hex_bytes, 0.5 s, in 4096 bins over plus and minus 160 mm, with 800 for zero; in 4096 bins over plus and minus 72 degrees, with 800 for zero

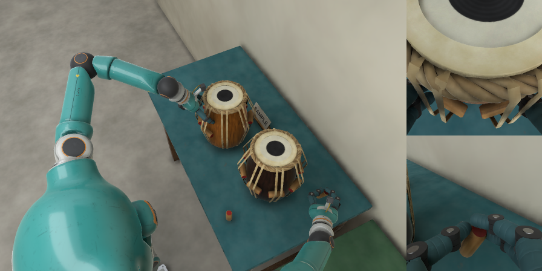R 363 1058 481, 33 37 87, 94 -3 -35, 7, tips 0 -12 144, 12 4 142, -12 20 147. L -53 954 790, 50 84 21, 38 1 -92, 88, tips 0 52 145, 12 -50 146, -12 -55 146. Base. Camera 1919, -6 81 58, 100 7 0

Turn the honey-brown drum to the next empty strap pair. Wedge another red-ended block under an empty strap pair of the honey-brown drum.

6E26E5290869806B14FFF80079A82B80084981A8008538218296EB81F6F97FE99F6BB8008008008008147FE800800800800800800
